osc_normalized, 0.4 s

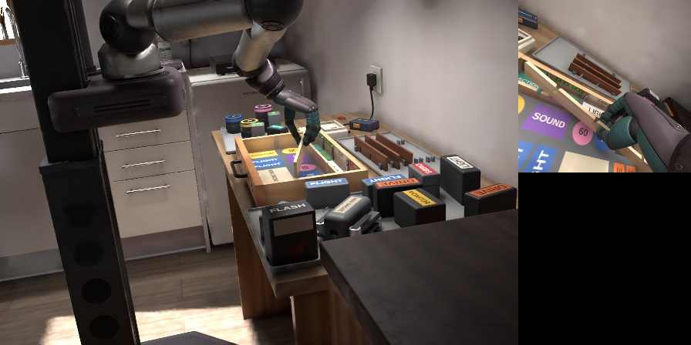R 438 62 846, 1 -2 -100, 96 -27 2, 3, tips 15 36 124, 21 54 126, 4 53 125, -13 51 122, -28 49 109. Base. Camera 68 -1181 1195, 19 93 -31, 97 -23 -10

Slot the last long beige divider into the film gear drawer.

[-0.126, 0.093, 0.036, -0.004, 0.062, 0.275, 1.00, 0.000, 0.000, 0.000, 0.000, 0.000, 0.000, 0.000, 0.000, 0.000, 0.000, 0.000, 0.000, 0.000, 0.000, 0.000, 0.000, 0.000, 0.000]
